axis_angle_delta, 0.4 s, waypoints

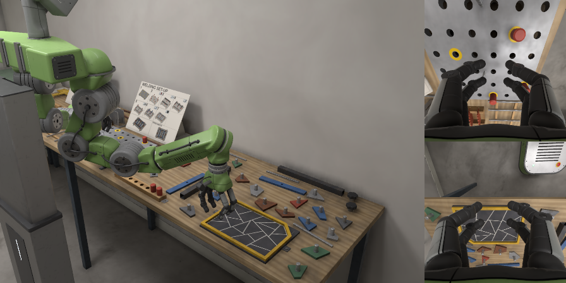R 276 -523 157, 0 0 -100, 0 100 0, 44, tips 18 -30 146, 18 30 147, -18 30 147, -18 -30 147. L 482 453 110, 1 1 -100, -100 2 -1, 34, tips 19 25 147, 18 -25 147, -18 -25 147, -18 25 147. Base. Camera -521 -1189 873, 69 60 -41, 65 -76 0

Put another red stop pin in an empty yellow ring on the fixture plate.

right position: 0.0 0.0 0.0; rotation: 0.46 -0.89 0.00 0.1; gripper: 4.4; thumb: 0.0 0.1 0.0; index: 0.0 0.0 0.0; middle: 0.0 0.0 0.0; ring: 0.0 0.0 0.0
left position: -0.8 -15.5 -0.1; rotation: -0.85 0.52 0.10 0.7; gripper: 3.4; thumb: 0.0 0.0 0.0; index: 0.0 0.0 0.0; middle: 0.0 0.0 0.0; ring: 0.0 0.0 0.0
base: 0.0 0.0 0.0
